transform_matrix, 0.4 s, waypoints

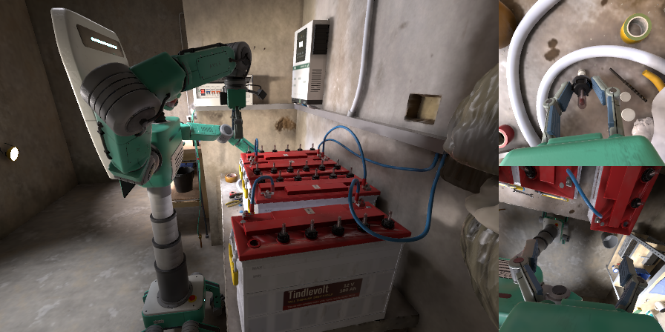R 358 -326 620, 0 0 -100, 0 -100 0, 116. L 584 597 62, -7 46 -88, 99 14 0, 34. Base. Camera 308 -1018 765, 12 93 -34, 99 -13 -1
right matrix: 1.000 -0.001 0.003 0.358 -0.001 -1.000 -0.002 -0.326 0.003 0.002 -1.000 0.620; gripper: 0.116
left matrix: -0.119 0.991 -0.065 0.584 0.877 0.136 0.461 0.597 0.466 -0.002 -0.885 0.062; gripper: 0.034
base: 0.000 0.000 0.000

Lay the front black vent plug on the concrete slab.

right matrix: 1.000 -0.001 0.003 0.357 -0.001 -1.000 -0.002 -0.328 0.003 0.002 -1.000 0.620
left matrix: -0.119 0.991 -0.064 0.587 0.877 0.135 0.461 0.577 0.466 -0.001 -0.885 0.043; gripper: 0.031
